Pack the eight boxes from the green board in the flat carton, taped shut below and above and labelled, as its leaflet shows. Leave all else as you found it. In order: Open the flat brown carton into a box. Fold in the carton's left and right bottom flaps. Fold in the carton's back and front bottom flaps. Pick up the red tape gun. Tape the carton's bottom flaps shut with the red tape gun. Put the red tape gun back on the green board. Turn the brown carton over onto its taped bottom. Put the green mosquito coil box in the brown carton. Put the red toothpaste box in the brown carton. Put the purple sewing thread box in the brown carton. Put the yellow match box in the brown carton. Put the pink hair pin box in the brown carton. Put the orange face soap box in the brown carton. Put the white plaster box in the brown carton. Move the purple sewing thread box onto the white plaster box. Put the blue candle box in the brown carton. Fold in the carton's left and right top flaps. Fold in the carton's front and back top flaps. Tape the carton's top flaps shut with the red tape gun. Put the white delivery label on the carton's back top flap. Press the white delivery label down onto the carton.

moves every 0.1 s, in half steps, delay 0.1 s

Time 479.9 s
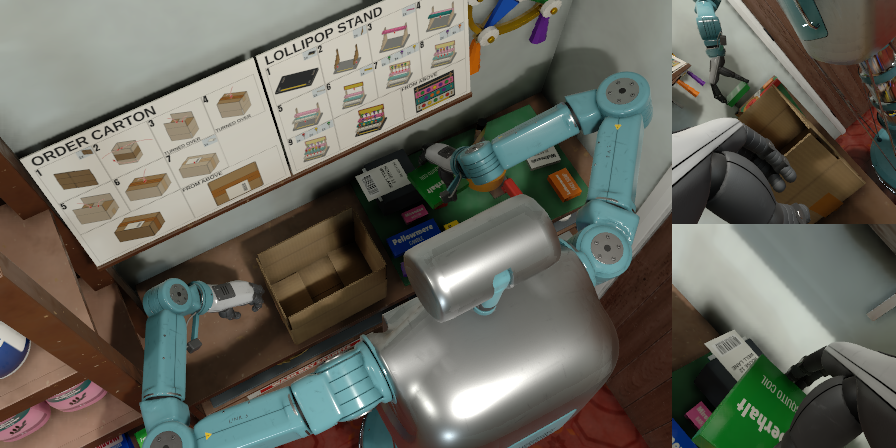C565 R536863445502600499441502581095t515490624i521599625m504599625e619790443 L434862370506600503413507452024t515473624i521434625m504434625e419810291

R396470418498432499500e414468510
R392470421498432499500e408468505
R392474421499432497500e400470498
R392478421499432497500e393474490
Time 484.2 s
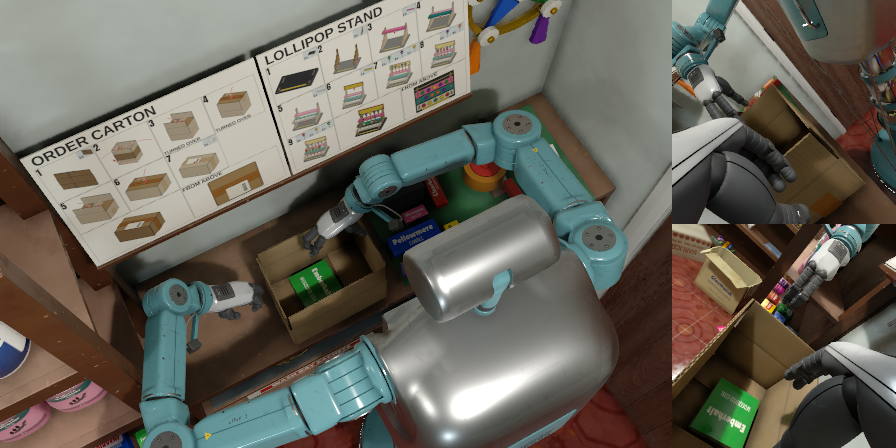C565 R485860409500600501405500468096t515488623i521606624m504606626e573815440 L434862370506600503413507452024t515473624i521434625m504434625e420810291

R541486521
R514496507
hold
hold
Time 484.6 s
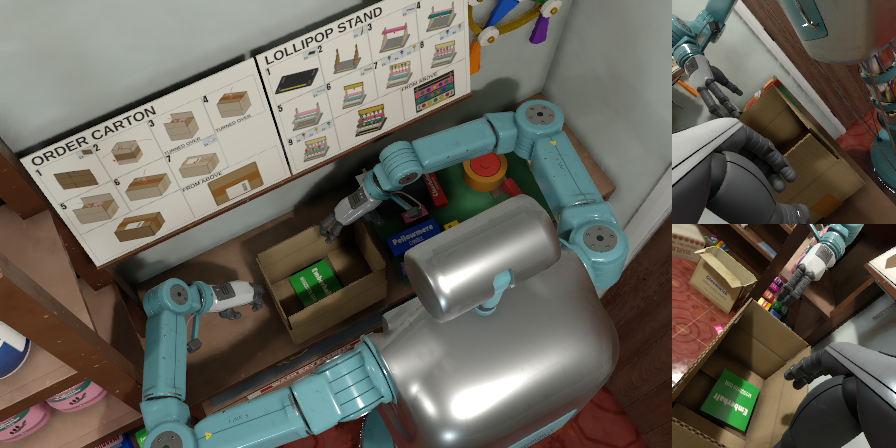C565 R492857413500600500404500470096t515488623i521606624m504606626e583812444 L435862370506600503413507452024t515473624i521434625m504434625e420810291

hold
Rt500499500i500501500
Rt500493497i500508496m500504497
Rt498486492i500515491m500510493
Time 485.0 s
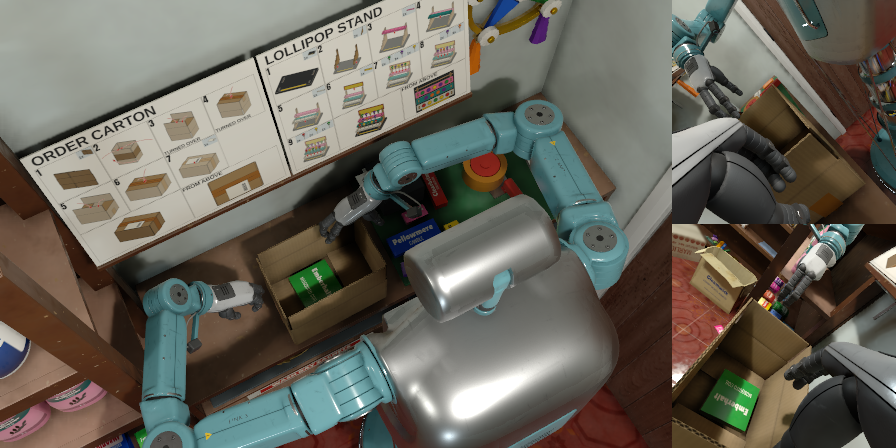C565 R492857413500600500405500470096t515488623i521606624m504607626e583812444 L435862370506600503413507452024t515473624i521434625m504434625e419810291

Rt502480488i500521486m500520487
Rt500482487i500518486m500519486
Rt500489490i500511490m500513490
Rt500495494i500506494m500506494
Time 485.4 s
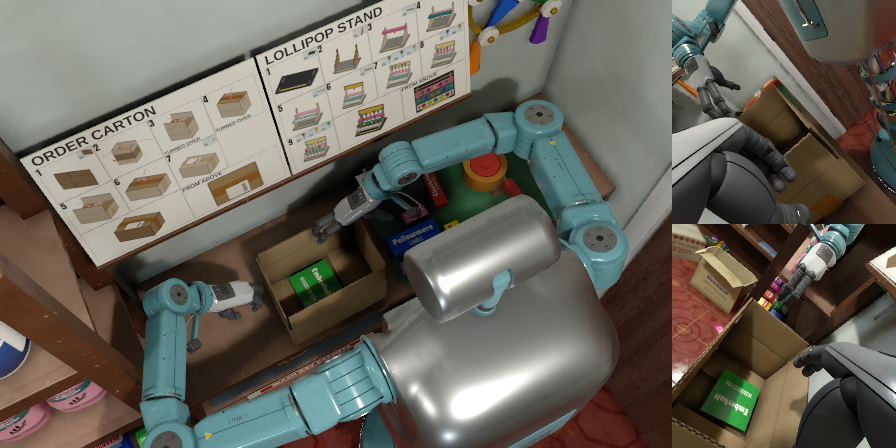C565 R492857413500600500405500470096t516467611i521626611m504626612e583812444 L434862370506600503413507452024t515473624i521434625m504434625e419810291

Rt500498497
hold
R509504513500506500500t500505505i500493506m500496504
R527510536500514500500t500504505i500493506
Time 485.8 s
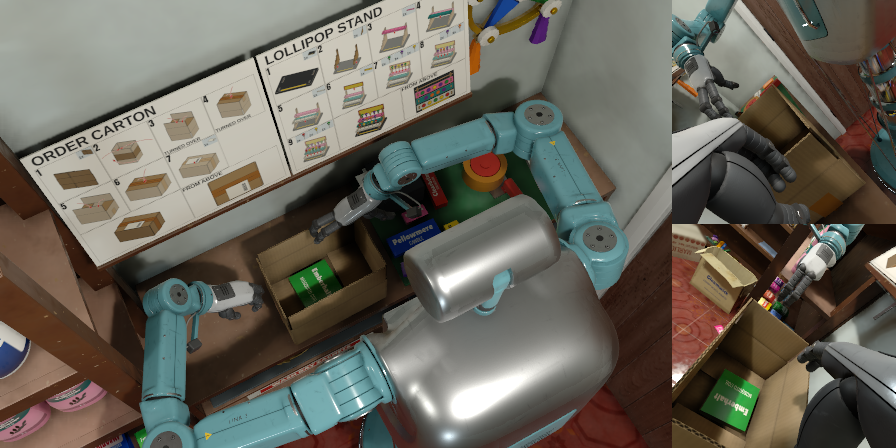C565 R492857413500600500404500471096t515464606i521630608m504630608e583812444 L434862370506600503413507452024t515473624i521434625m504434625e419810291

R544516558497530501500t500504504i500492506m500496504
R558520575497548501500t500503503m500495504
R566528581497560501500t500503502m500495504
R567536579497564501500t500503502
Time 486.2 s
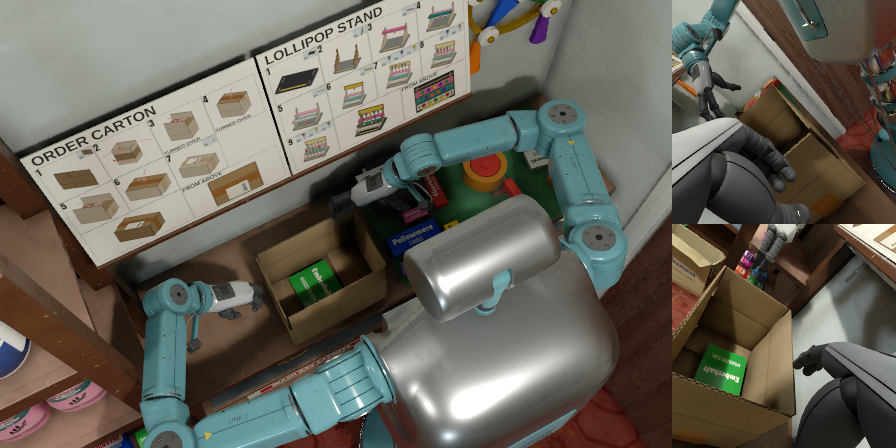C565 R502860426500600498400499497096t515469612i521621614m504624614e594813445 L435862370506600503413507452024t515473624i521434625m504434625e419810291

R568544573496566500500i500499501m501500500
R572550570496566500500t500502501i500496502m500499500
R573556569497564501500t500501500i501500500
R574560567499564502500t500501500i500501499
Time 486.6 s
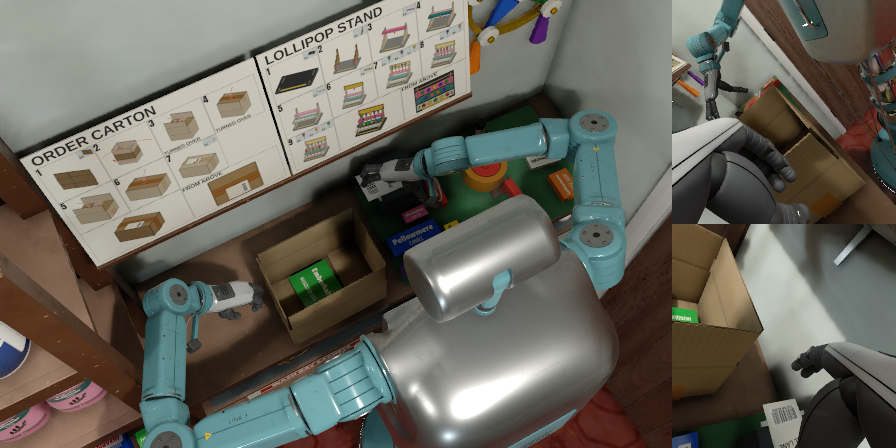C565 R517870442498600496410500544096t515472614i521619616m504622615e611819442 L434862370506600503413507452024t515473624i521434625m504434625e420810291

R574560567498566504500m500500501e548524475
R576562568498566504500e543520477
R570568565499562502500
R560580562499558502500
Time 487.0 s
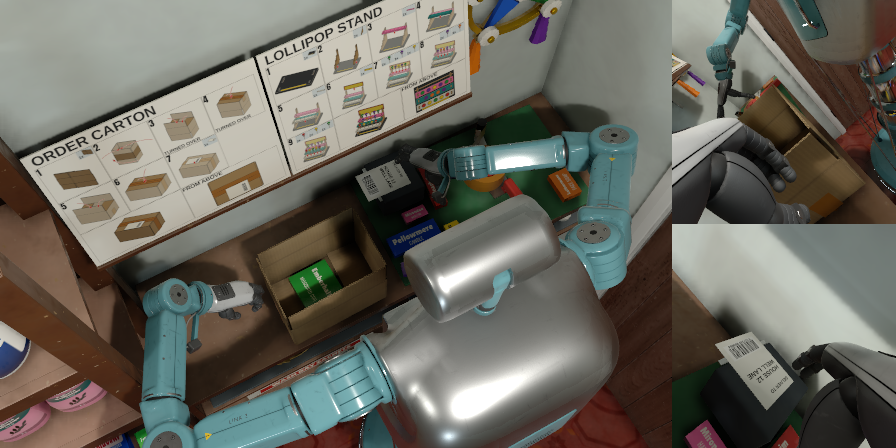C565 R530881455494600496436499577096t514473614i521621614m504621616e622824437 L434862370506600503413507452024t515473624i521434625m504434625e420810291

R543582551499546502500
R520576535499528502500
R506554519500512500500
R499526506
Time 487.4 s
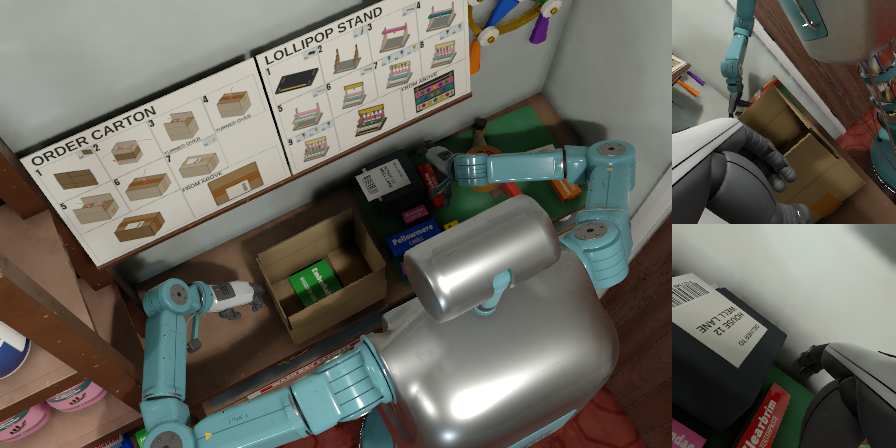C565 R540900466491600497466500594096t514473614i521621614m504621616e623832433 L435862370506600503413507452024t515473624i521434625m504434625e419810291

hold
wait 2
R500500500
R500502500
R500516500
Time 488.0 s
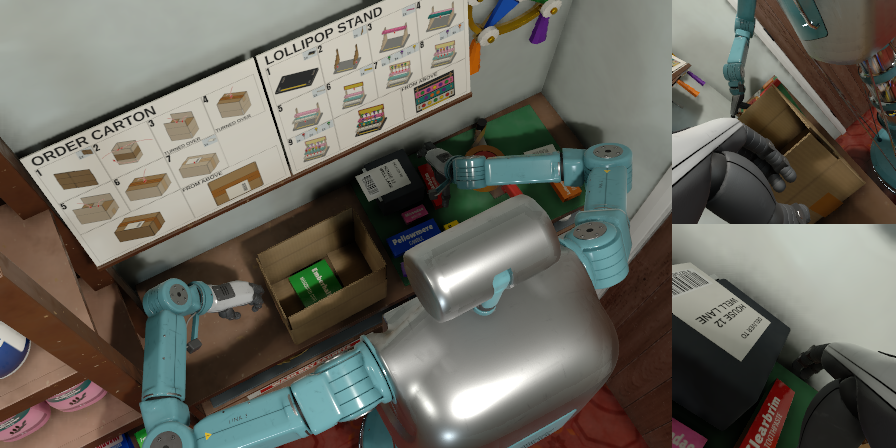C565 R540901467492600498466499594096t514473614i521621614m504621616e622833432 L434862370506600503413507452024t515473624i521434625m504434625e419810291

R500530500t501502502i500497502m500496502
R501534498t501508505i500492506m500491506
R501530498t501512507i500488508m500488508
R500520500t500510506i500490507m500495504
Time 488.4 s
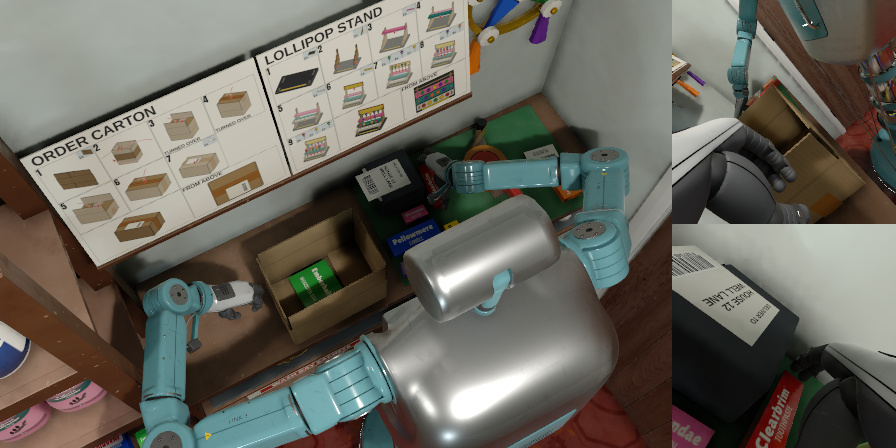C565 R540906467492600498466499594096t515475616i521618617m504618618e621836432 L434862370506600503413507452024t515473624i521434625m504434625e419810291

Rt500504503i500497501m500497501
R503508499500502500500t500502500i500494502
Rt501509502i500490503m500495500
Rt501511502i500489503
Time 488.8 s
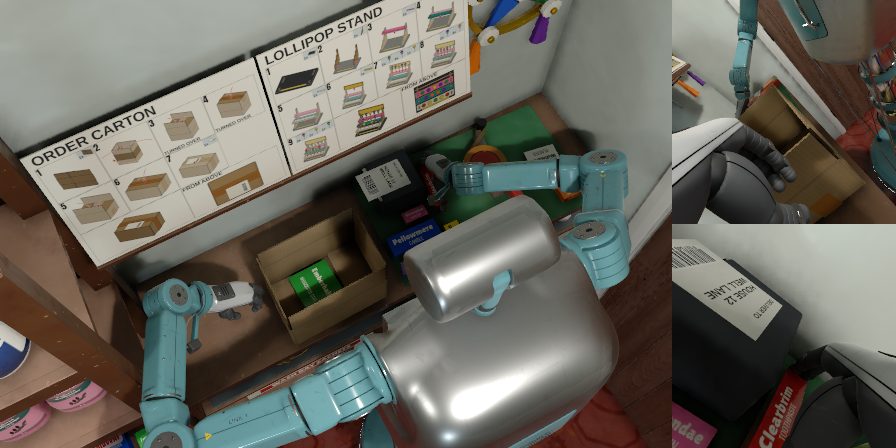C565 R540908467491600498467499594096t515478619i521613620m504612622e621837431 L434862370506600503413507452024t515473624i521434625m504434625e420810291

R501506498t501515504i499488504m500494501
Rt500514504i499487504m500494501
Rt500517505i499484506m500491503
Ri499484505
R503500499e500492504
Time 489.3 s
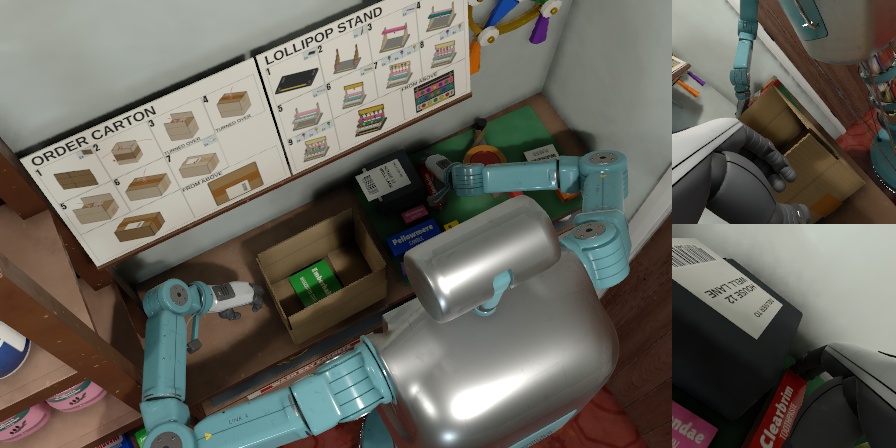C565 R540909467491600499467498594096t515482619i521612621m504611622e621837431 L435862370506600503413507452024t515473624i521434625m504434625e419810291

R503474499498498499500
R506438496498494499500
R512400486498486499500
R509382469498474499500
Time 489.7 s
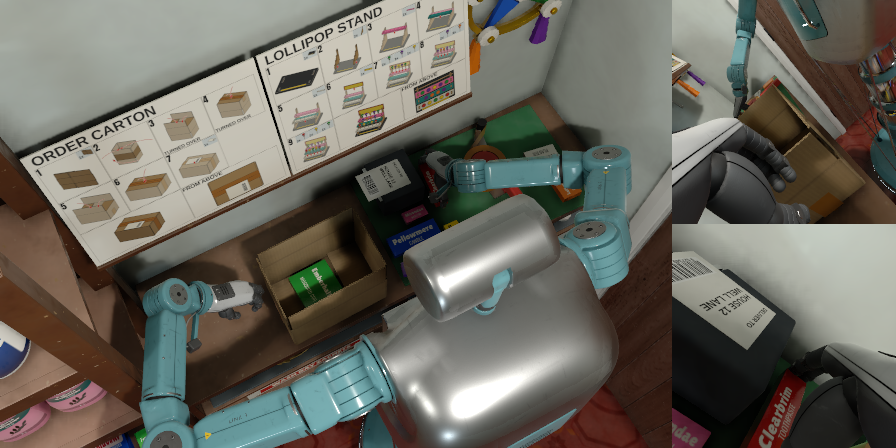C565 R540902467491600498465499594096t516482620i521611621m504610623e623833432 L434862371506600503413507452024t515473624i521434625m504434625e419810291

R478388446498464499500e521446515
R442404428498458499500t498516504i500485505e486462524
R420418419498454499500e456476529
R412424417498454499500e439482532
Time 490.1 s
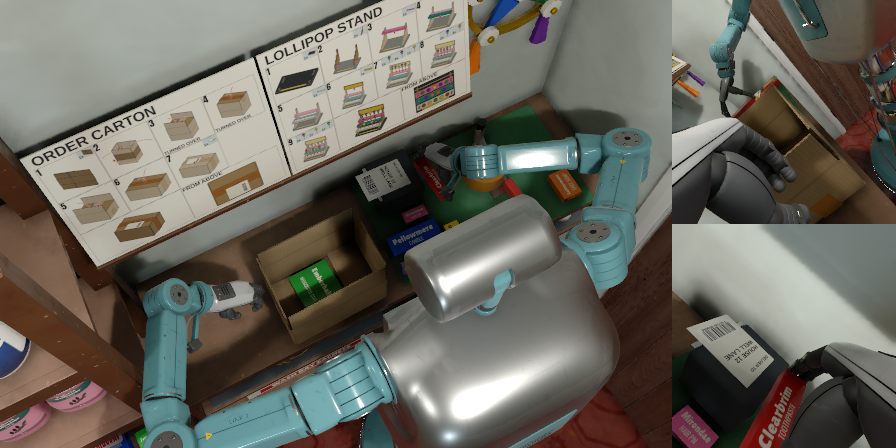C565 R536880456492600496444499583096t516482620i521611621m504610623e627823435 L435862370506600503413507452024t515473624i521434625m504434625e420810291

R410428416498454499500e426482532
R410432416498452499500t499515503e416480529
R406438416498452499500e407478524
R402446414499452497500
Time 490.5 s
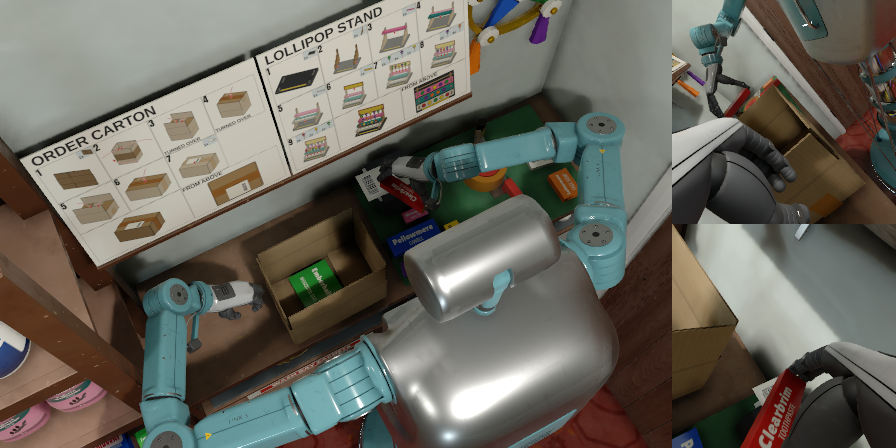C565 R518865438496600493419501559096t515482620i521612621m504611623e612819442 L435862370506600503413507452024t515473624i521434625m504434625e419810291

R395460415499450497500t499513503i499485504m500492501
R390480417499448497500
R390506417497446496500
R393534419497444496500t498514503i500484505
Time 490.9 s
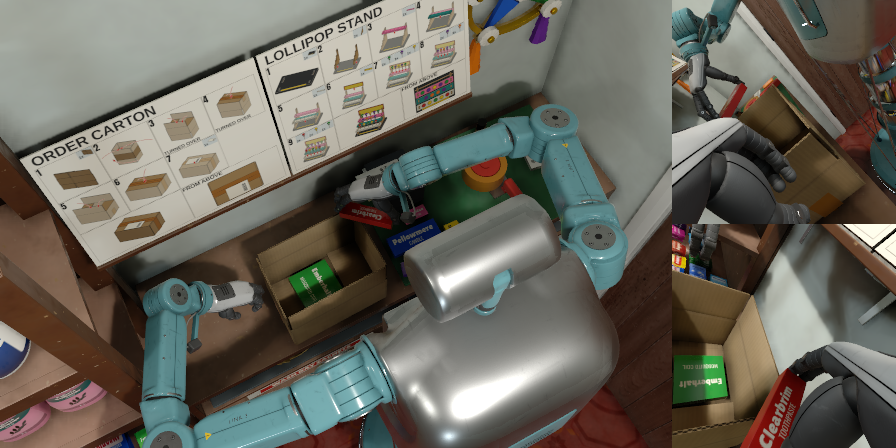C565 R499856422500600492405503530096t516483620i521612621m504611623e587816444 L435862370506600503413507452024t515473624i521434625m504434625e420810291

R412572430499440497500
R437606443500440500500
R461628458499444502500e450554457
R478634469499448502500
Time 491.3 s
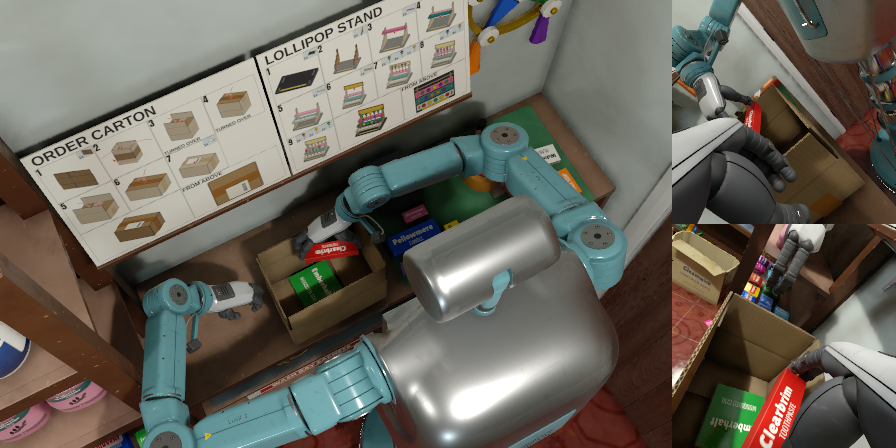C565 R477870404508599493402507482096t515483620i522612621m504611623e566821435 L434862370506600503413507452024t515473624i521434625m504434625e420810291

R487624478499460502500
R490608484500472500500
R495582493502484501500
R501558498t500515503i499483505m501491501
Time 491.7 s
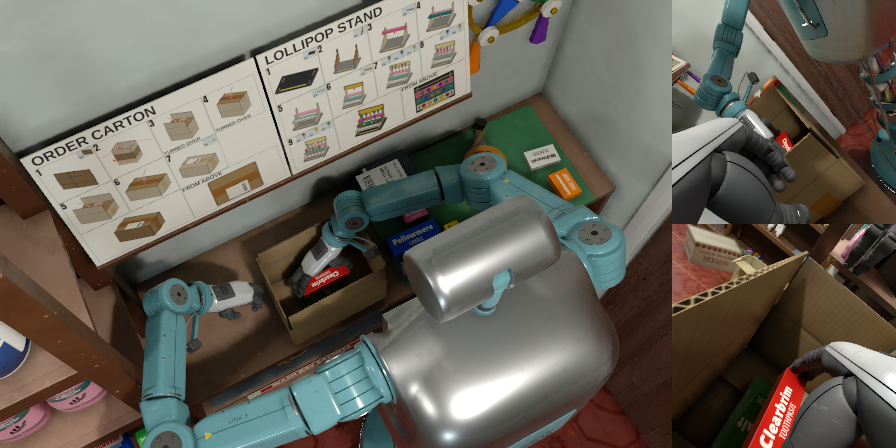C565 R474893399510599494411506455096t515483620i522612621m504611623e558833425 L434862370506600503413507452024t515473624i521434625m504434625e420810291

R502532501
R502512501
hold
R502506501
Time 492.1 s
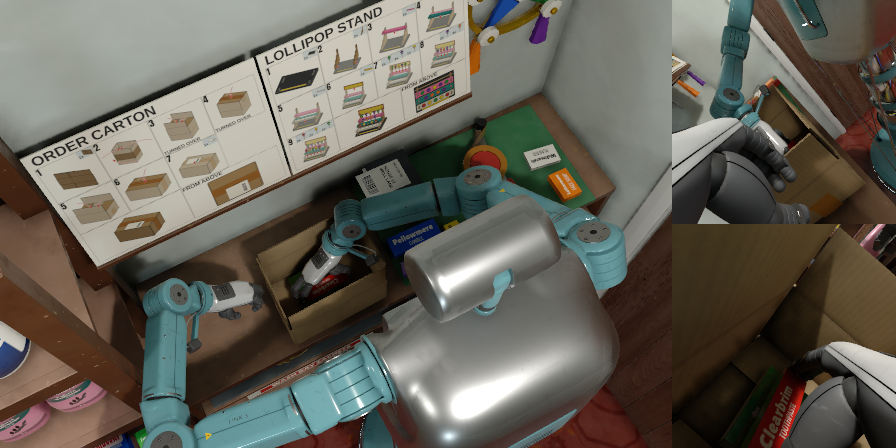C565 R473903398509599495413505451096t515483620i522612621m505611623e557836422 L435862370506600503413507452024t515473624i521434625m504434625e420809291

hold
hold
hold
Rt499513503i499487504m500491502
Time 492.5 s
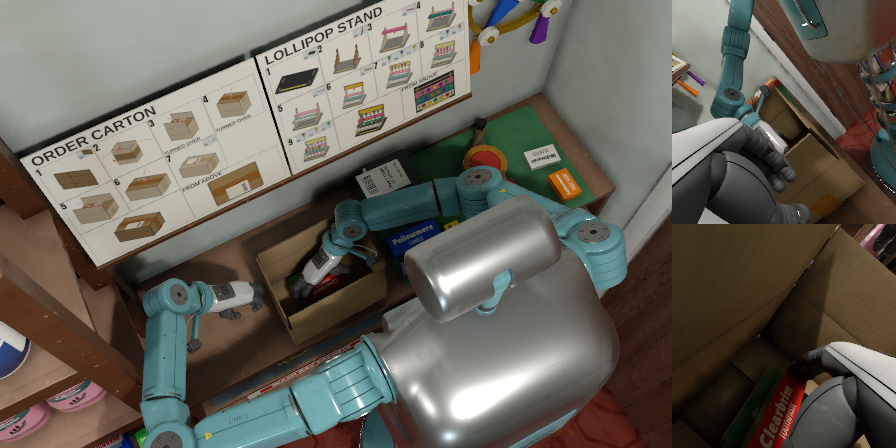C565 R473903398508600495413505451096t516483620i522612621m505611623e558837422 L435862370506600503413507452024t515473624i521434625m504434625e420810291

Rt504511503i499489504
Rt502510504i499493503m500492502
Rt499508503i500496502m499494502
Rt497507503i500498501m499495502
hold
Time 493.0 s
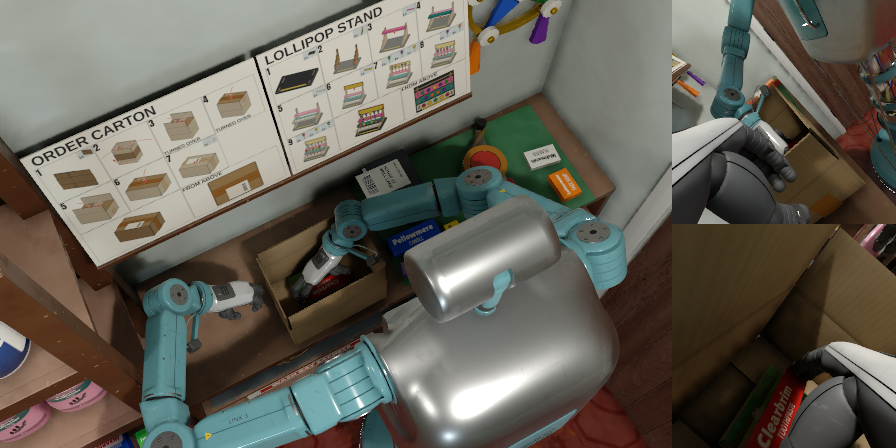C565 R473903398508600495413505451096t518481620i521613621m505611623e558837422 L435862370506600503413507452024t515473624i521434625m504434625e420810291

Ri500497502m500495502
Rt499511504i500495503m500493502
Rt499512505i500492504m500492503
Rt499514505i500487505m500491503
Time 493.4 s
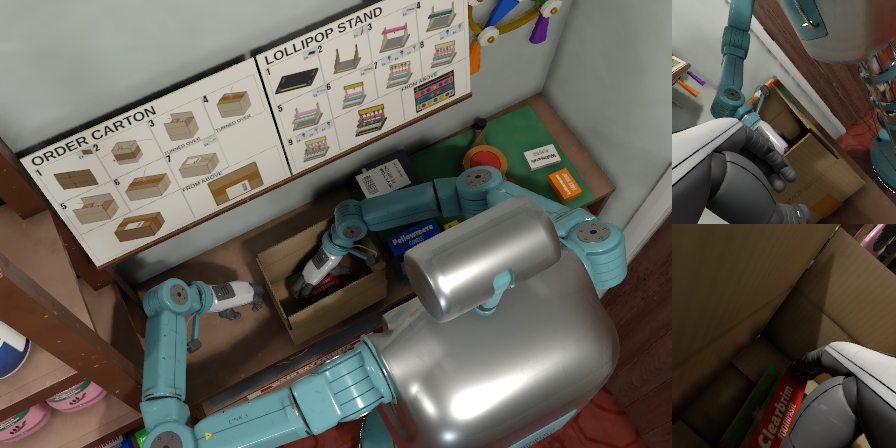C565 R473903398508600495413505451096t516481620i522615620m504612624e558837422 L435862370506600503413507452024t515473624i521434625m504434625e420810291

R503500504t499516505i499485506m500490502
R503474504i499484506m500489502
R504440505502504496500i499486505m500491501
R508402506503514499500t500522507i499486505e518448545
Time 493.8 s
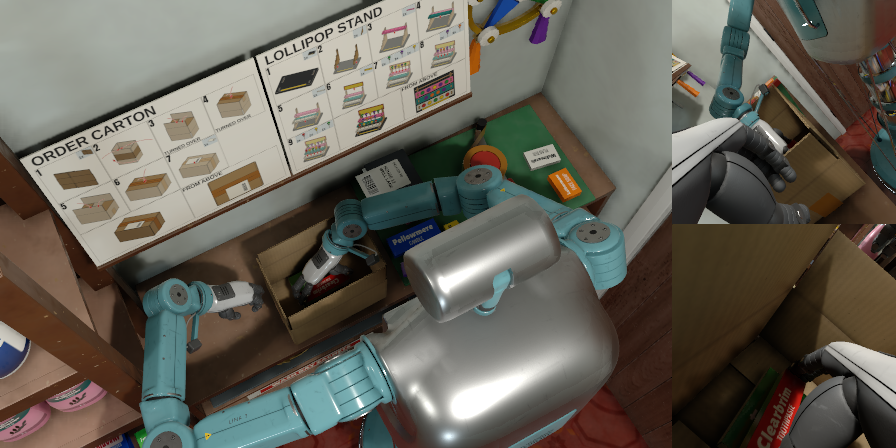C565 R473901399509599495413505451096t515479620i521612622m504610625e558836423 L434862370506600503413507452024t515473624i521434625m504434625e420810291

R516378513504524500500t501530508i499484505m500492501e526434554
R528370519504532500500t501534509i499483505m500491501e535432554
R538374526504536500500t501533508e542432550
R557388538504540500500t501531508e559442548
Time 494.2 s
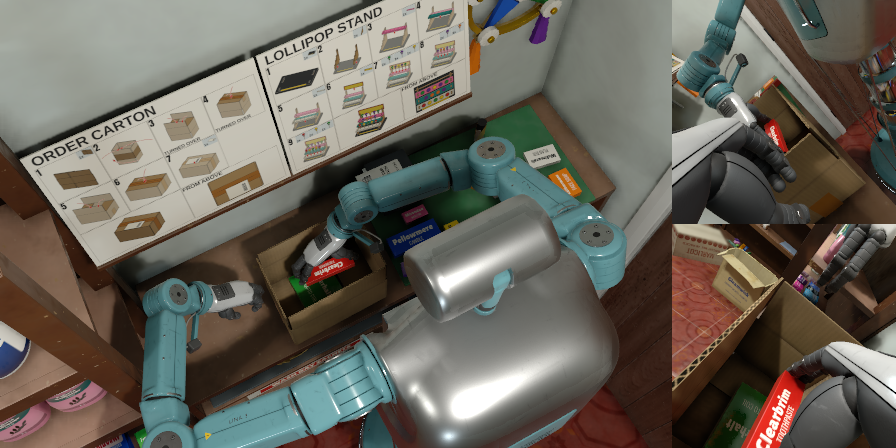C565 R477877401508600497406506466096t515479620i521611622m504609625e564824433 L434862370506600503413507452024t515473624i521434625m504434625e420809291

R578408549504542500500m501489502e577450543
R601444558506540501500
R614478563506538501500
R619504565504534500500
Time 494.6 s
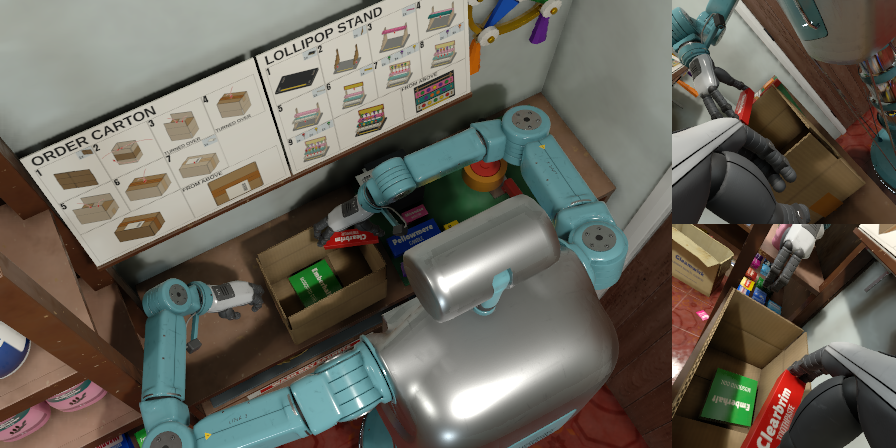C565 R489859410506600499401506491096t515481620i521611622m504610625e580813443 L434862370506600503413507452024t515473624i521434625m504434625e420809291

R618518564503532499500
R616528563503530499500
R614534563503530499500
R612540562504530497500e619496469
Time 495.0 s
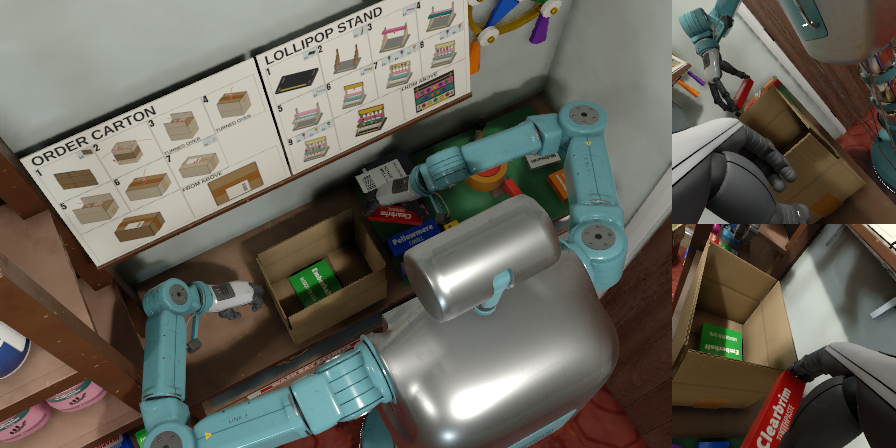C565 R517861425505600501402505519096t515481620i521611622m504610625e608814444 L434862370506600503413507452024t515473624i521434625m504434625e420810291

R610544561504530497500
R609546560503530495500
R611548556503530495500
R614546554505532496500
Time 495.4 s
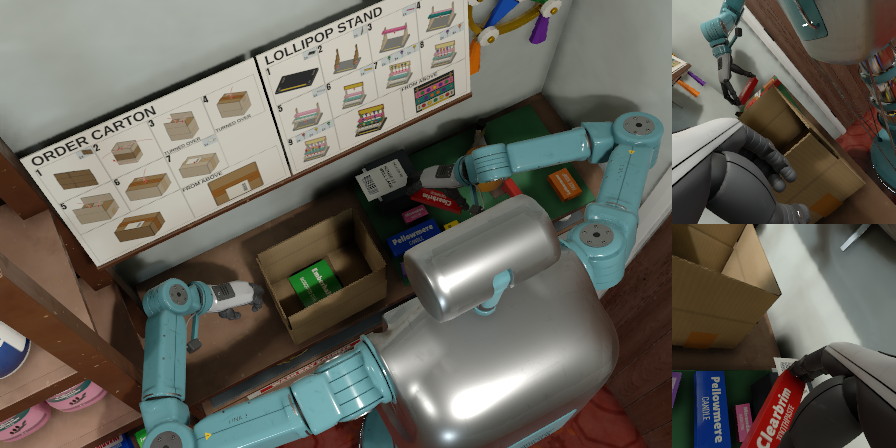C565 R538868437506600502408505538096t515481620i521611622m504610625e633814436 L434862370506600503413507452024t515473624i521434625m504434625e420810291

R617544548506534496500
R620542543506534496500
R620540538506536496500
R620540537505536494500
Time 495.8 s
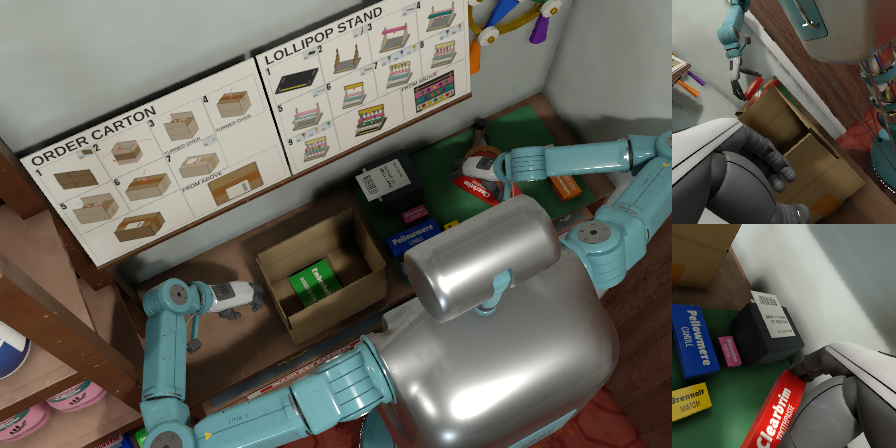C565 R566879449509599503421505562096t515481620i521611622m504610625e650810423 L435862370506600503413507452024t515473624i521434625m504434625e420810291

R621540535505536494500
R621542535505536496500
R620544534505534496500
R618546533505530496500
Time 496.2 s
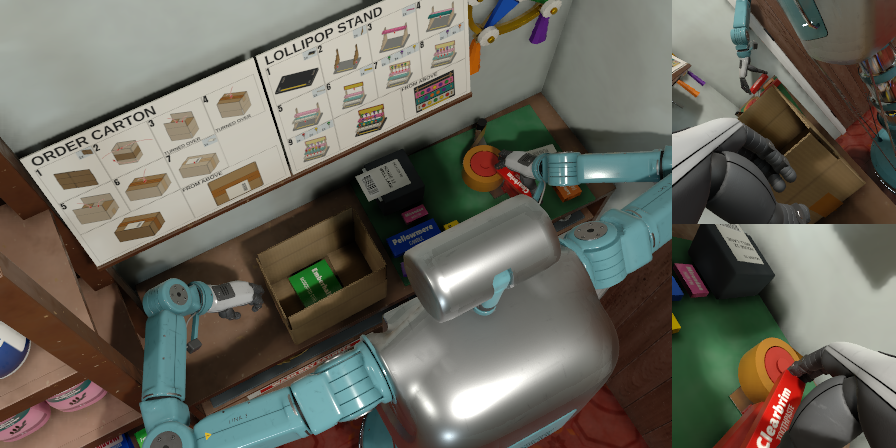C565 R592888457514599504441505580096t515481620i521611622m504610625e660803413 L434862370506600503413507452024t515473624i521434625m504434625e420810291

R612546530505526496500
R595540526504518497500
R573532519501510498500
R542518510
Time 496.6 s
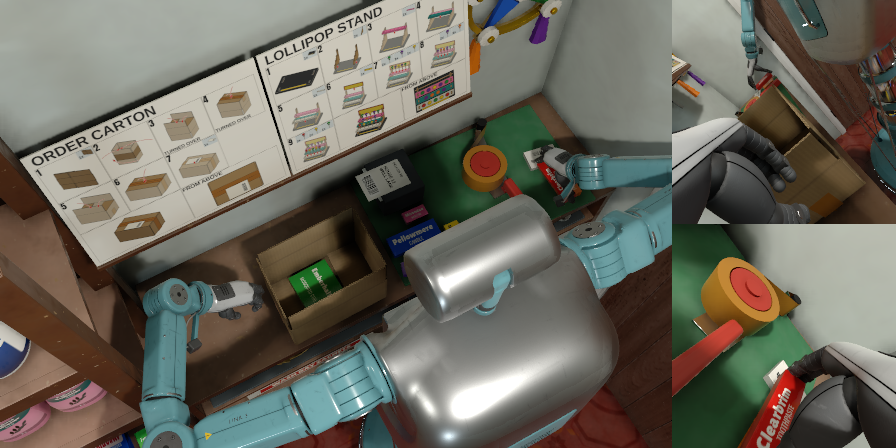C565 R613896463517599504456504590096t515481620i521611622m504610625e663800408 L434862370506600503413507452024t515473624i521434625m504434625e420810291

hold
hold
hold
hold
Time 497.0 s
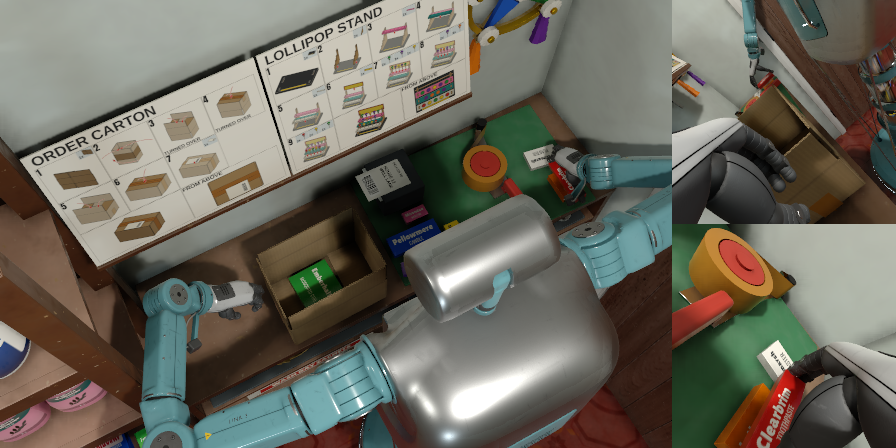C565 R621900465517598503458504591096t515481620i521611622m504610625e663800408 L434862370506600503413507452024t515473624i521434625m504434625e419810291

hold
R497500501
hold
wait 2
R500516500i500484505
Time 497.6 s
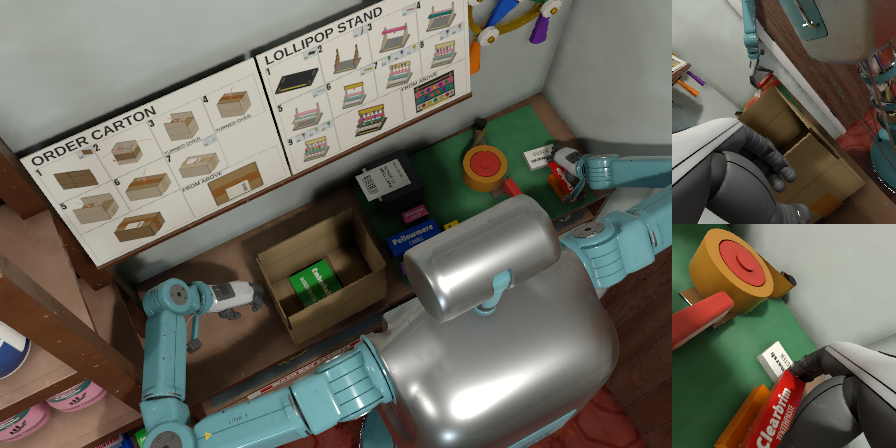C565 R620900465517598504458504591096t515481620i521611622m504610625e663800408 L434862370506600503413507452024t515473624i521434625m504434625e419810291

R499532497t501528507
R499536497i500485505
R500536496t501527507m500489501
R497534496m500490501
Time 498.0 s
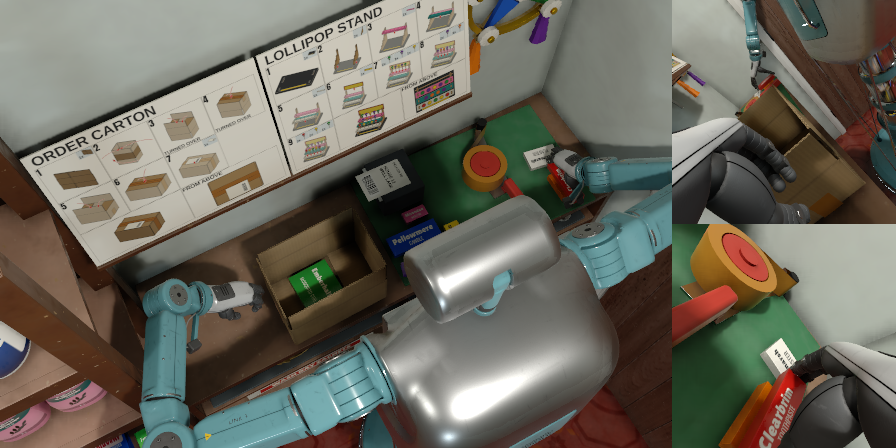C565 R621903465517598505459503591096t515481620i520612621m504609625e662802409 L434862370506600503413507452024t515473624i521434625m504434625e420810291

R498530495t502526507i501482506
R500530496
R501530494495500497500t503526508
R501530494
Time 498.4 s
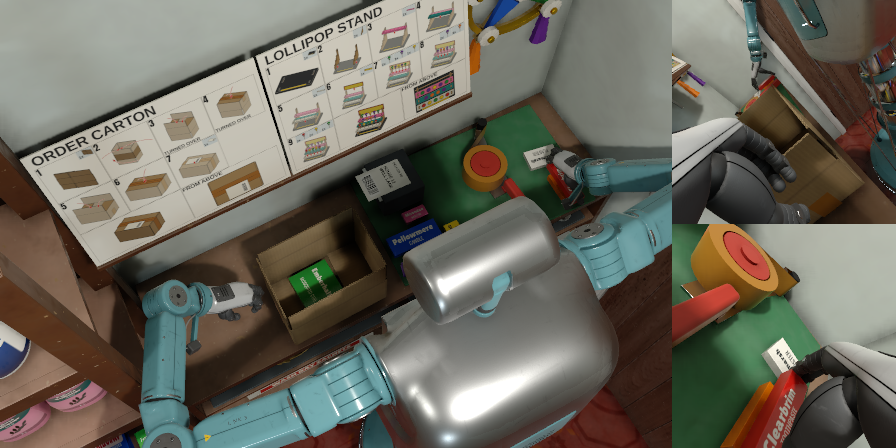C565 R620904466516598506459502591096t511479619i519613621m503609625e661803410 L434862370506600503413507452024t515473624i521434625m504434625e420810291

hold
Rt504526509i502484506m501492502
R502526492t504520508i502487505m501494502
R497500492494496499500t505518507i502489504m501495501
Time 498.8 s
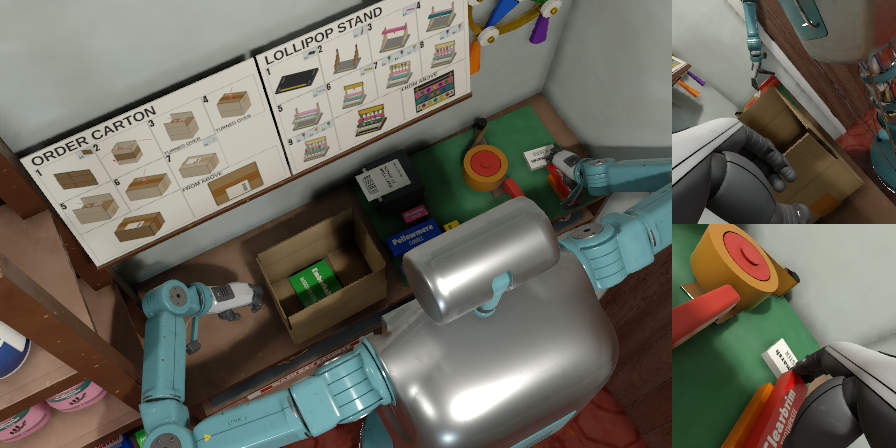C565 R620904466517598506459502591096t510477618i519613621m503609625e661803410 L434862370506600503413507452024t515473624i521434625m504434625e420810291

R486470488495492497500
R447444484496482498500
R411428477498472499500
R388432472500464500500t500509502i501497501m500495500
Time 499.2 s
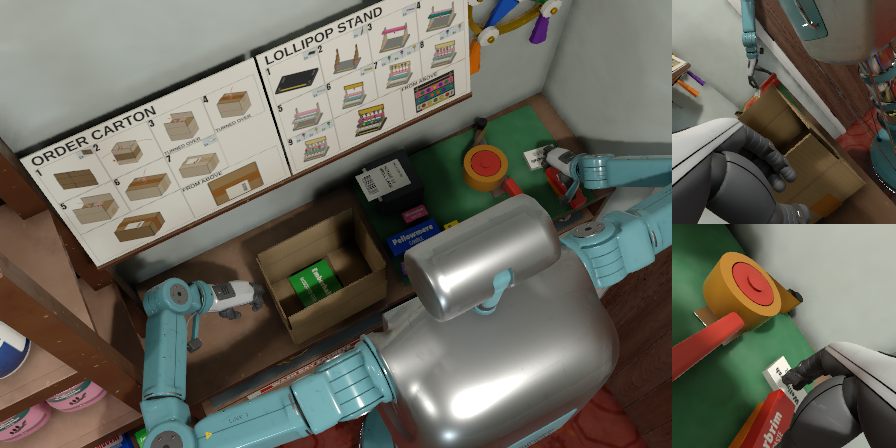C565 R615898464517598505453504588096t515491624i520600626m504605625e663800408 L435862371506600503413507452024t515473624i521434625m504434625e420810291

R382442471500462500500t500502500i501504499m500498500
R402458477498468499500t500505500i501499499m500494500
R450478488t500508499i500494499m500490500
Rt500509499i500493499m500488500
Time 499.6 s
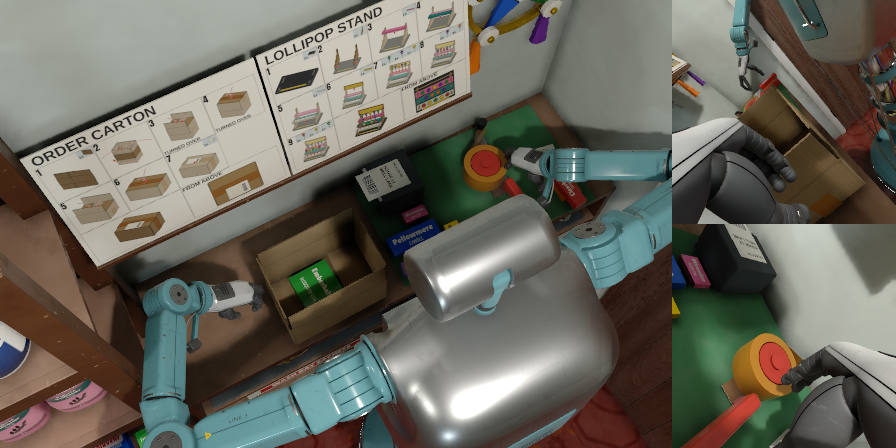C565 R591885458516598509432505573085t515499625i521597627m504600625e661802411 L434862370506600503413507452024t515473624i521434625m504434625e419810291

R502502501499500502500t500502499i500496498m500490500
R502502501t500502500i500495499m500495500
Ri500497500m500497500
Rt500504500i500499500m500499500
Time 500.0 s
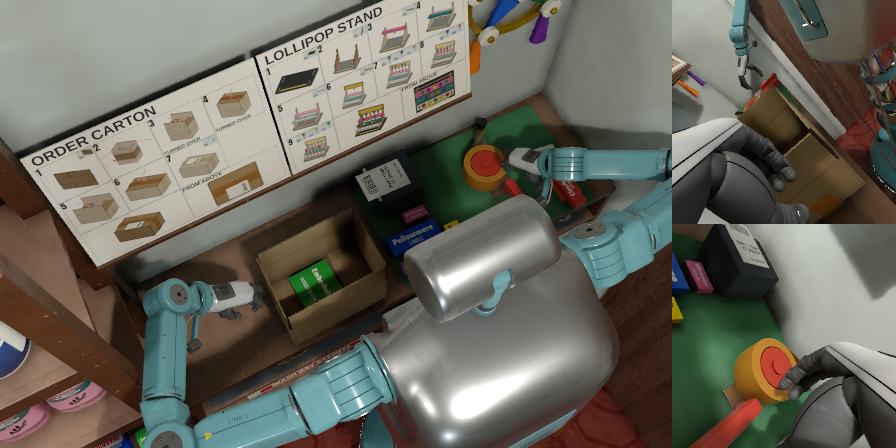C565 R591885458515598508431505572069t515505624i521589626m504588625e660802412 L435862370506600503413507452024t515473624i521434625m504434625e420810291

R513504502499514502500t500501500
R529510506498536504500t500505500i500495500m500494500
R538512506500552504500t500505500i500489500m500490500
R538512506502560505500i500489500m500495500
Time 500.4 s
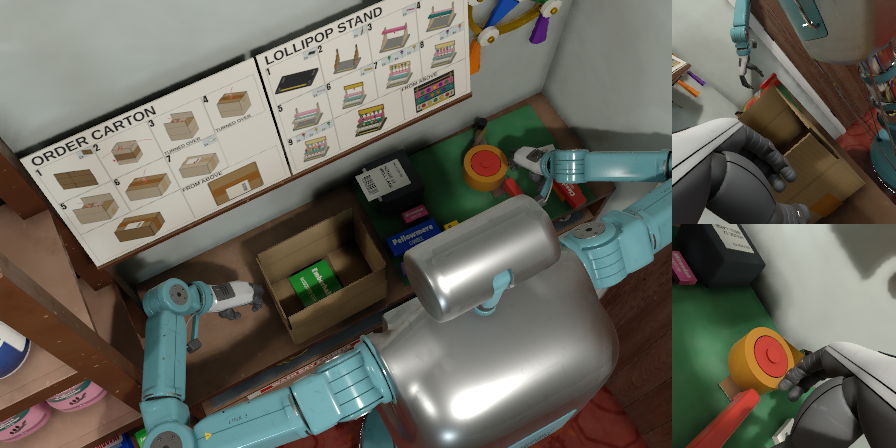C565 R594885458515599506440504580065t515508624i521588626m504586625e661802411 L434862370506600503413507452024t515473624i521434625m504434625e419810291

R536512505501564507500t500504500i500496500m500495500
R534512504501566507500t500504500i500498500
R533512506502566505500t500504500i500499500
R533512506502564505500i500496500
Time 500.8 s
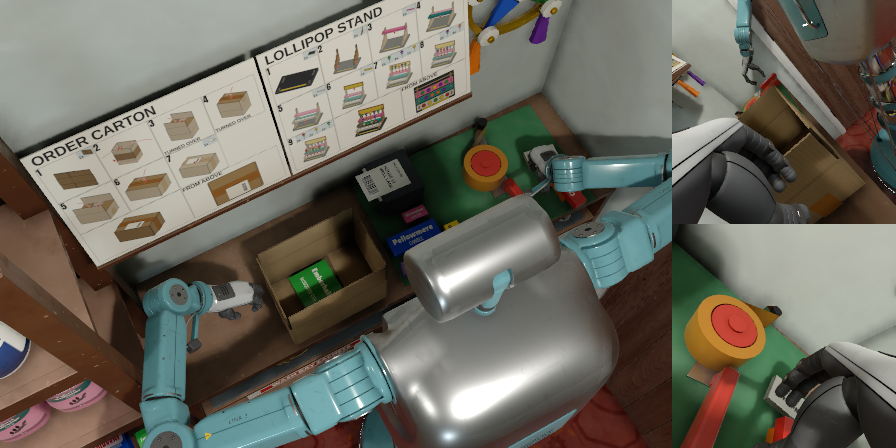C565 R602888459511599499488502599049t515514624i521578626m504578626e660803412 L434862370506600503413507452024t515473624i521434625m504434625e419810291

R534512504504564506500t499500500i500499500
R532512503504564505500t500501500
R531512505504564505500t500501500
R533512506505564503500
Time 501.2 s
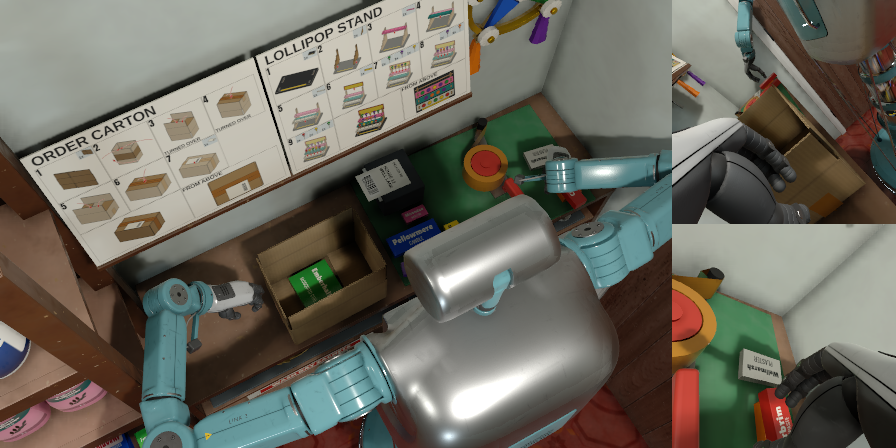C565 R608890460506600498529500596047t515515624i521577626m504578626e658807414 L434862370506600503413507452024t515473624i521434625m504434625e419810291

R534512504505566503500
R532512503505564503500
R537512503506560501500
R538514504506554501500
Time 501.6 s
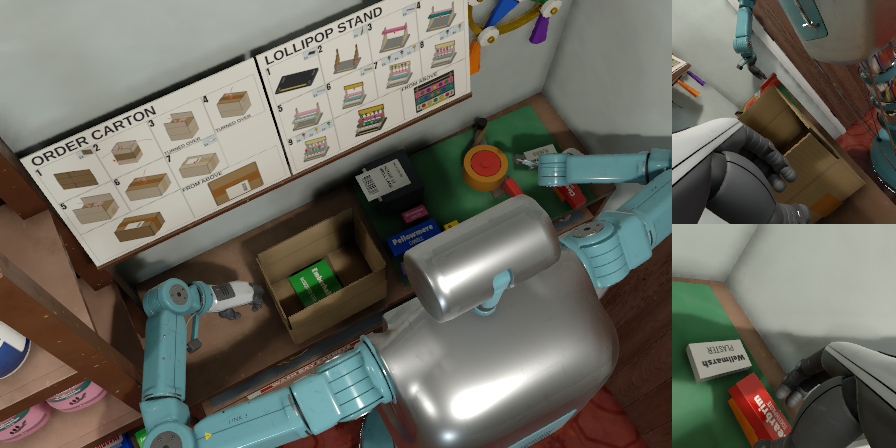C565 R616893461503600500574498567046t515516624i521577626m504578626e655811417 L434862370506600503413507452024t515473624i521434625m504434625e419810291

R528510503504536500500
R513504502501516498500
hold
hold
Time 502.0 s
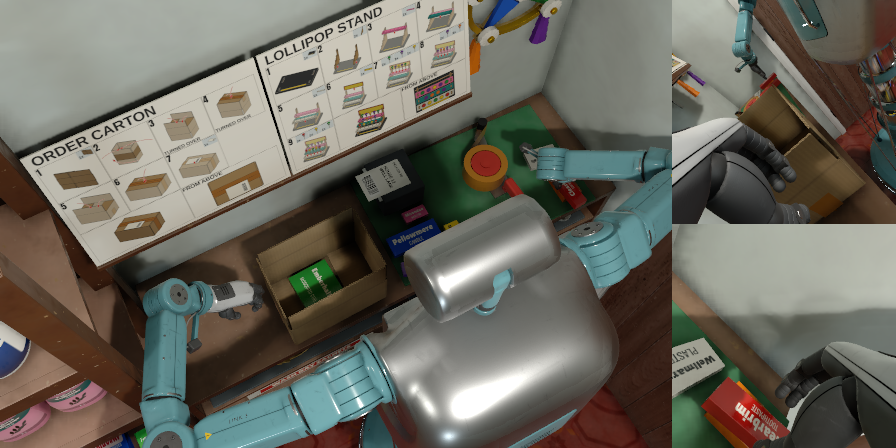C565 R621895462503600502587497549046t515516624i521577626m504578626e654814418 L434862370506600503413507452024t515473624i521434625m504434625e419810291

R500516500
R501532498t500503500i500497500m500497500e492508507
R502538496t500508500i500491500m500491500
R500530500t500502500i500498500m500499500
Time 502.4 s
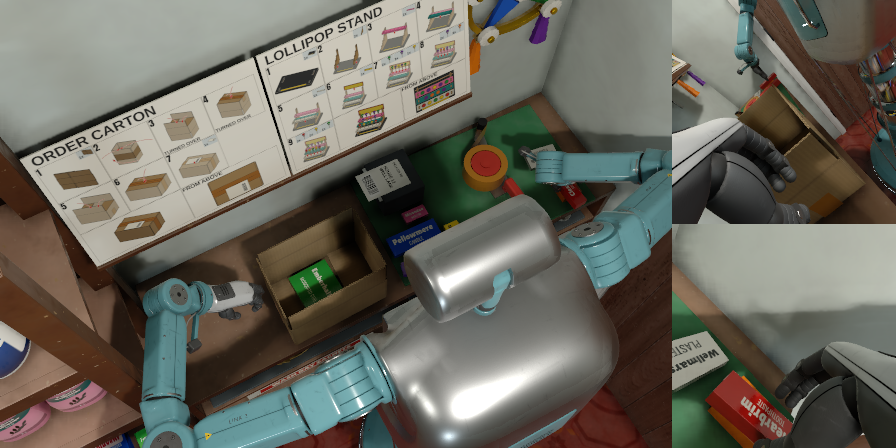C565 R621898461503600501587497549045t515517624i521577626m504577626e653815419 L434862370506600503413507452024t515473624i521434625m504434625e420810291

R501520498t500506499i500496499m500498499
R498510499t500503500i500495500m500496500
Rt500504500m500495500
R500500500t500503500i500496500m500495500
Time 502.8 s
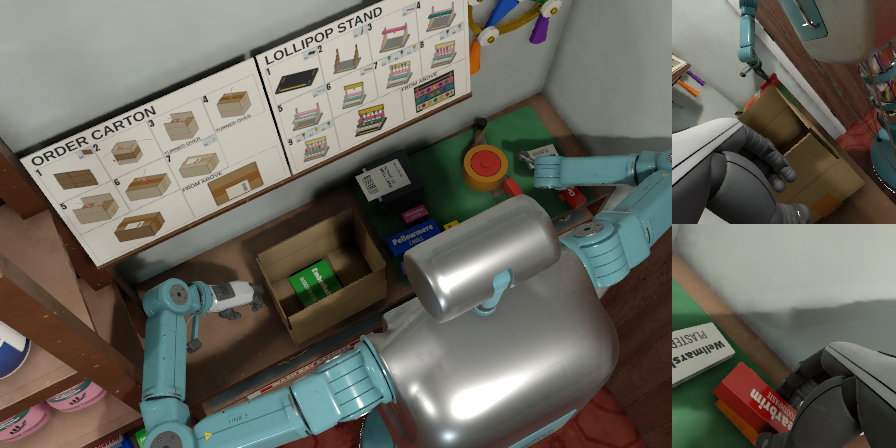C565 R621903461503600501587497549032t515523624i521569626m504571625e652817419 L434862370506600503413507452024t515473624i521434625m504434625e420810291

Rt500499500i500498500m500499500
R500496500t500504499i500496499m500499499
R492472498499496502500t500509498i500494498m500498499
R479444498499490502500t501513498i500492498m500497499
R440436490499476502500t501511498
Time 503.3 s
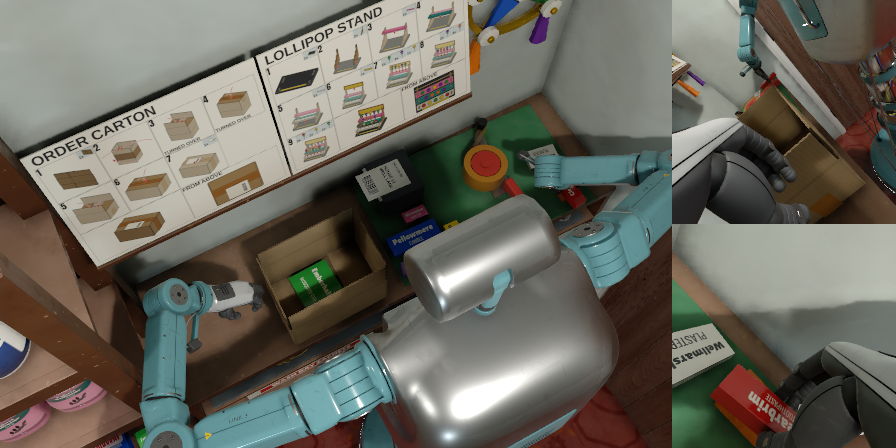C565 R621901461503600501586497550029t515524624i521567625m504568625e652816419 L435862370506600503413507452024t515473624i521434625m504434625e420810291

R402440481497464501500t501511498m500496499
R378448480497456501500i499492498
R371454479497452501500
R370458477495450502500e446528540
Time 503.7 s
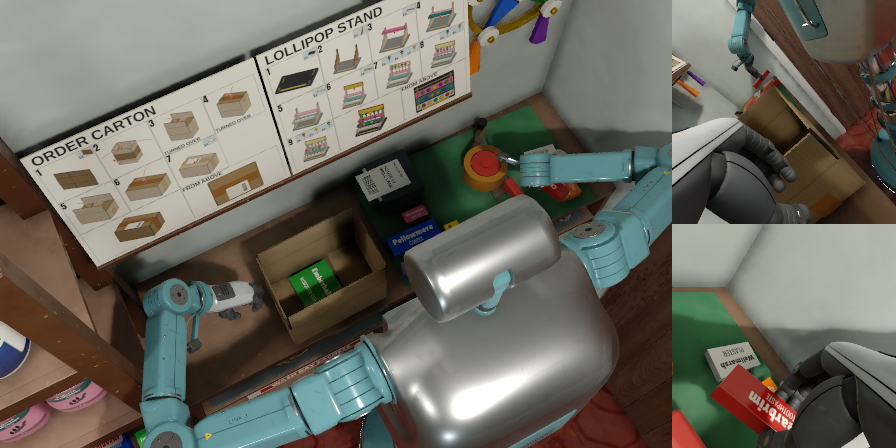C565 R602888458502600501572498569027t515525624i521567625m504568625e650816422 L434862370506600503413507452024t515473624i521434625m504434625e420810291

R370460474495450502500e434524545
R370462474495450502500e425524545
R370464470495448502500e420522542
R371462466495446502500e417516539
